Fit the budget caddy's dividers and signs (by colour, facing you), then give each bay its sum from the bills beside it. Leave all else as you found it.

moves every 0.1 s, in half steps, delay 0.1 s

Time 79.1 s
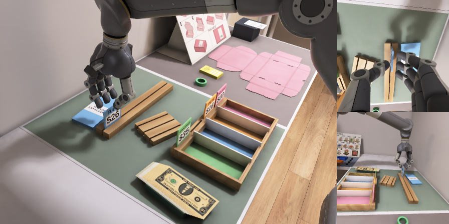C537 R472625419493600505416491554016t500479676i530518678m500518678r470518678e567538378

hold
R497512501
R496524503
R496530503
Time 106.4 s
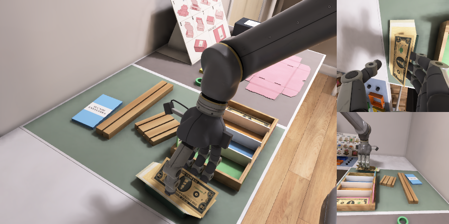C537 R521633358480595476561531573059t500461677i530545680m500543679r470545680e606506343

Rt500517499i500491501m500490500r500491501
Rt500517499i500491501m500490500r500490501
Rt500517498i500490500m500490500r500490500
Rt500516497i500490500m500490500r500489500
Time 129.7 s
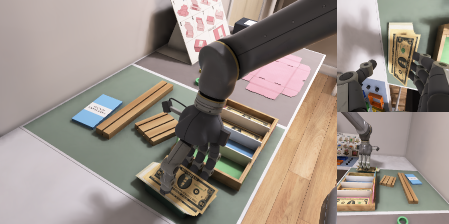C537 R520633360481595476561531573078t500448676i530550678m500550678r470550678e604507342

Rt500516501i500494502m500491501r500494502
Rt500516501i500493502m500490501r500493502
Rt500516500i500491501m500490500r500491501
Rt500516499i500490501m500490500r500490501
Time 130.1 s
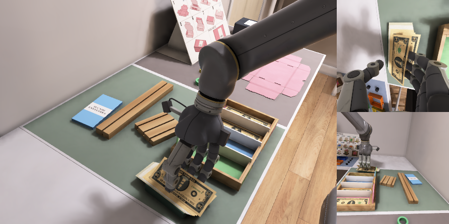C537 R520633360481595476561531573048t500467677i530541681m500538679r470541681e604507342

Rt500517498i500490500m500489499r500490500
Rt500517498i500489500m500489500r500489500
Rt500514497i500489499m500489499r500489499
Ri500489499m500490499r500489499
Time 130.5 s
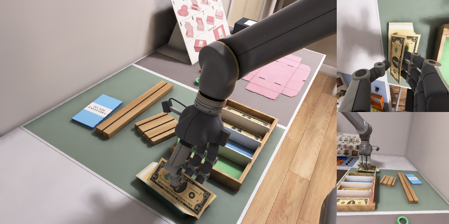C537 R520633360481595476561531573018t500485675i530530681m500526679r470529681e604507342

Rt500504499i500489499m500489498r500489499
Ri500489499m500489498r500489499
Ri500489498m500489498r500489498
Rm500491498
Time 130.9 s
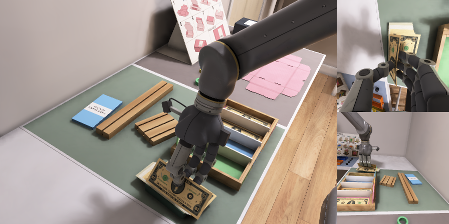C537 R520633360481595476561531573000t500491674i530517680m500514677r470517680e604507342

R500496500
R502474501
R505448504
R515432519500498500500
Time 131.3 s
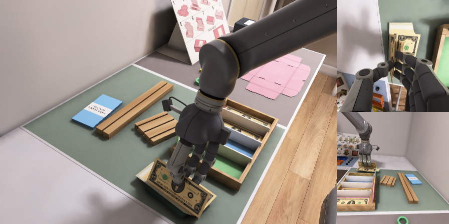C537 R521629360481595476561531573000t500490675i530511678m500512678r470511678e607506339

R526426537500496500500
R540432555500496500500
R549444564498496499500
R552458570498496499500
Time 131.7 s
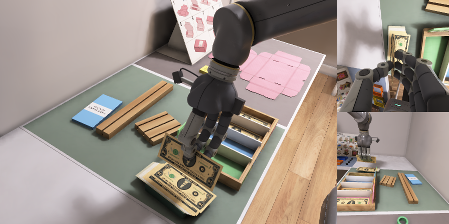C537 R528613369480595476559531575000t500490675i530511678m500512678r470511678e615504335

R554466576498494499500
R559472576
R560480578500496500500
R560492578500494500500
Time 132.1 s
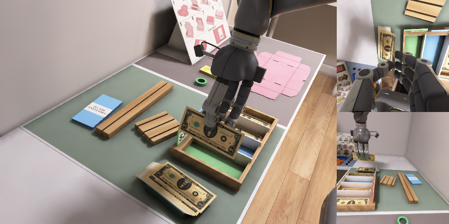C537 R540606385481595474556532576000t500490675i530511678m500512678r470511678e616504336

R558504577
R552528570499496497500
R544554560500494500500
R529574541500494500500
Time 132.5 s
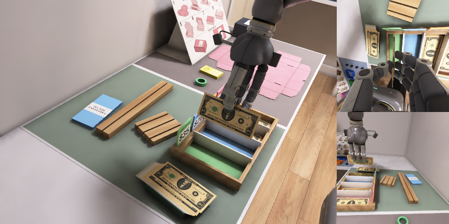C537 R552610402482595473553532578000t500490675i530511678m500512678r470511678e613506345

R516580521
R506572505501498498500
R501558498e492506525
R496548494502500501500
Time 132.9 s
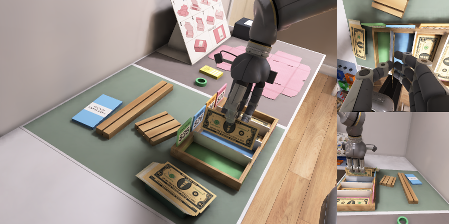C537 R556626406483594472551533579000t500490675i530511678m500512678r470511678e608508353

R495540491
R496524494
hold
hold
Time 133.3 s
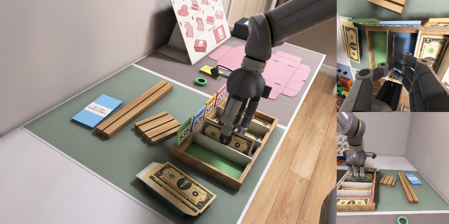C537 R555633405483595472551533580000t500490675i530511678m500512678r470511678e607509355

hold
hold
hold
Rt500487501i500508500m500508500r500509500
Rt500475501i500517500m500519500r500517500
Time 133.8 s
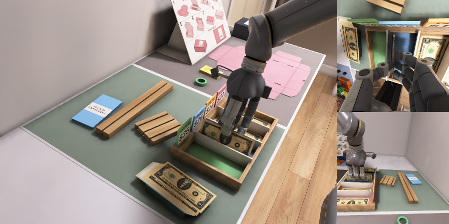C537 R555633405483595473551532580000t500489675i530512678m500512677r470512678e607509355

Rt500466500i500517500m500529500r500521500
Rt500472500i500521500m500522501r500524500
Rt500483500i500519500m500516500r500519500
Rt500493500r500512500
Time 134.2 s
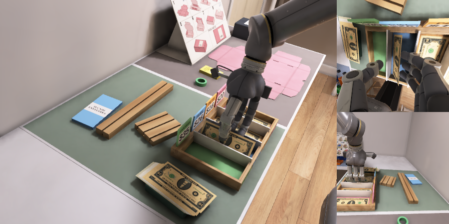C537 R555633405483595473551532580058t500457676i530534678m500539678r470537678e607509355

Rm500504500
hold
R499488497
R497466496
